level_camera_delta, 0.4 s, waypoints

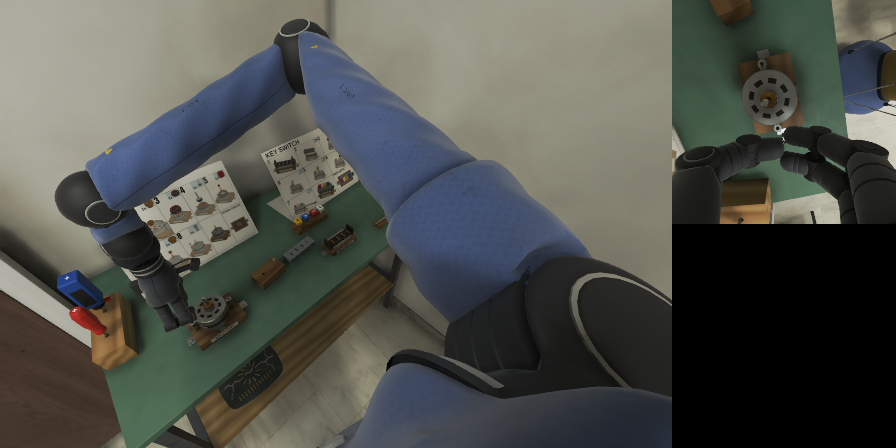R -377 616 333, 1 100 -1, 46 -1 -89, 0, tips 0 -11 159, 15 9 160, -15 7 160. Base. Camera 757, 0 69 73, 100 0 0

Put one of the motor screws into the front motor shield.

R485523500500507501500t500501500i500498500m500500500 B500500500
